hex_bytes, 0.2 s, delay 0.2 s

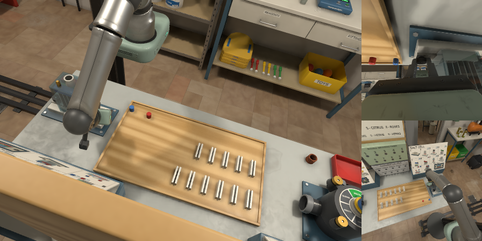R -199 703 512, 3 74 68, -100 0 3, 25. Base. Camera 757, 10 81 58, 99 -13 0

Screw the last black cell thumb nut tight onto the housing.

8018067EC8158147ECFFF800800800
